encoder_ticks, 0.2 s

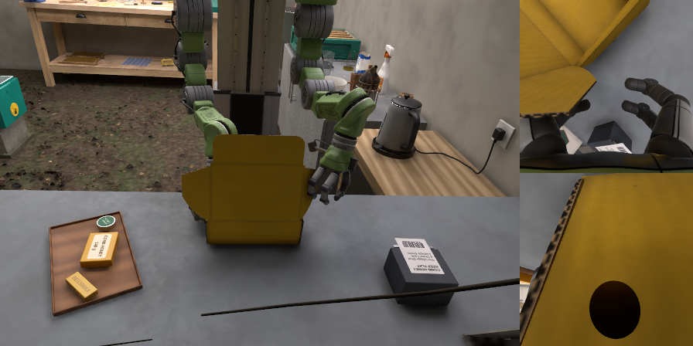R joints -15 -22 59 63 8 -81 -48, 582 -120 14, 56 -9 -82, 6 100 -7, 5, tips 18 -15 128, 18 6 125, -18 7 128, -18 -14 129. L joints 4 0 69 43 55 -124 -2, 598 180 115, 22 -20 -96, -69 67 -29, 46, tips 18 31 131, 18 -32 131, -18 -31 131, -18 31 131. Torso joints 726. Base. Camera 1347 -79 674, -84 9 -54, 7 100 6
1873,1803,2715,2761,2143,1128,1505,5,18,-15,128,18,6,125,-18,7,128,-18,-14,129,2091,2047,2828,2537,2677,642,2030,46,18,31,131,18,-32,131,-18,-31,131,-18,31,131,726,0,0,2048

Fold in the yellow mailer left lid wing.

1876,1809,2697,2749,2140,1152,1501,0,18,-2,122,18,-5,118,-18,-10,117,-18,6,117,2052,1993,2860,2559,2658,644,2089,46,18,31,131,18,-31,130,-18,-31,131,-18,31,131,725,0,0,2048
